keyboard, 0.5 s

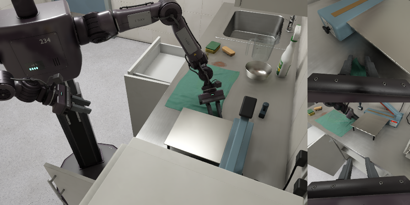R -277 640 658, 76 62 20, 26 0 -97, 32. L 256 860 789, 20 68 -71, -96 -1 -27, 30. Camera 1788, -3 69 72, 100 4 0

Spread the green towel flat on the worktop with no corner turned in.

L> a10 r53 w28 q2
